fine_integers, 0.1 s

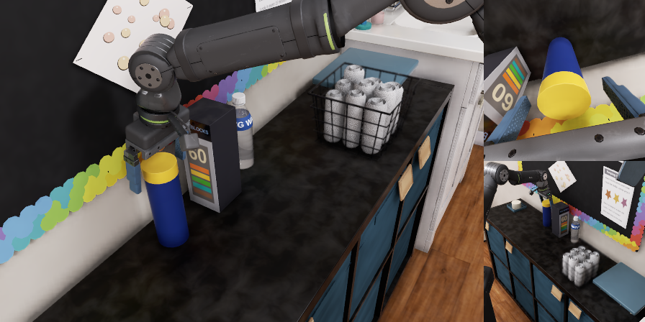R 652 -372 176, 14 -16 -98, 76 65 0, 110. Camera 642 316 664, -17 -79 -59, -97 25 -6
65222,-37172,17566,12328,26751,-1312,10962

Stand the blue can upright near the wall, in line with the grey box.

64205,-35984,21866,12324,26769,-1307,10962
